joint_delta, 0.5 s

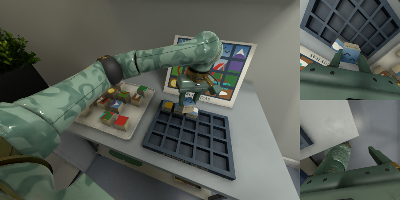R joints 84 77 -69 143 -130 116 -154, 350 -291 79, 0 0 -100, 0 -100 0, 110. L joints 95 19 -72 87 130 -132 -30, 549 73 111, -1 0 -100, -58 81 1, 45. Torso joints 214. Base. Head 30 45. Camera 193 41 449, 61 35 -71, 50 -87 0

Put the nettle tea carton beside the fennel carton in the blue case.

R499501500500501498500500 L472299575251379472178496 B500500500
